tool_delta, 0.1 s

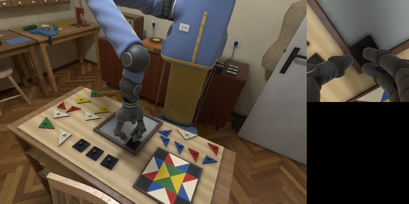R -49 581 505, 0 100 0, 92 0 39, 16, tips 0 -20 177, 15 18 178, -15 19 179. Base. Camera 663, 6 60 80, 100 -9 0

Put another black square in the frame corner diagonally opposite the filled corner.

R483459499500500496501i500500500m500500499 B500500500
